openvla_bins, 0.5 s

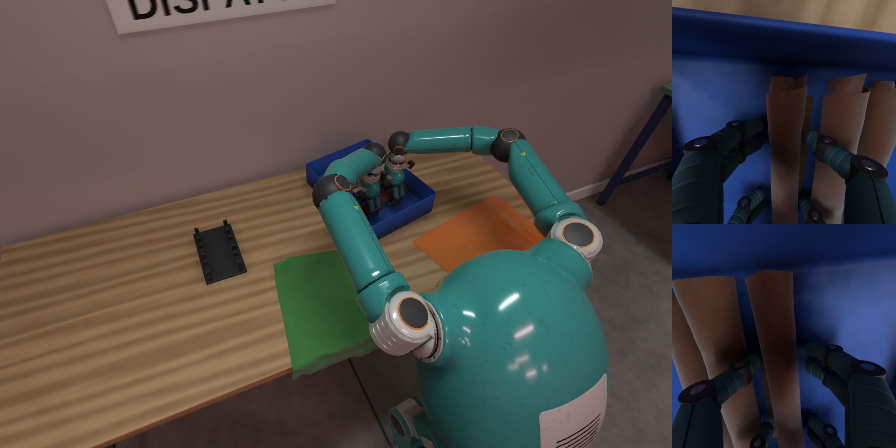R 176 -98 1413, -6 61 79, 56 68 -48, 47, tips 0 -33 145, 12 31 147, -12 31 146. L 93 -55 1369, -7 61 79, -56 -67 48, 46, tips 0 32 146, 12 -31 147, -12 -31 146. Base. Camera 977, 1 -69 -72

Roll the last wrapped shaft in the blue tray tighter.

128 128 128 128 128 128 30 128 139 125 128 118 126 128 118 126 128 128 128 128 128 128 29 128 112 122 128 141 124 128 141 125 128 128 128
